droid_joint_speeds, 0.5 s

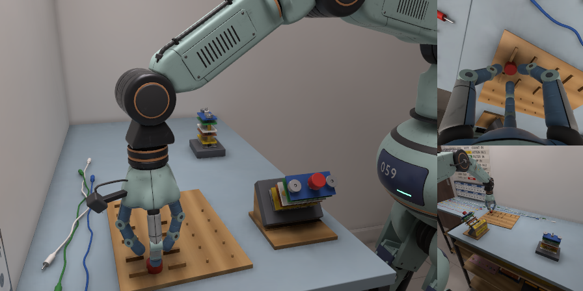R joints -9 67 53 0 57 100, 660 109 49, 0 0 -100, -1 -100 0, 32, tips 0 -24 147, 20 12 146, -21 12 147. Torso joints 320. Base. Camera 708 654 405, -26 -91 -32, -96 28 0

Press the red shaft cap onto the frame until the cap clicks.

[0.00, 0.06, -0.02, 0.00, -0.04, 0.00, 0.78, 0.000, 0.000, 0.000, 0.000, 0.000, 0.000, 0.000, 0.000, 0.000, 0.000, 0.000, 0.000, 0.000]
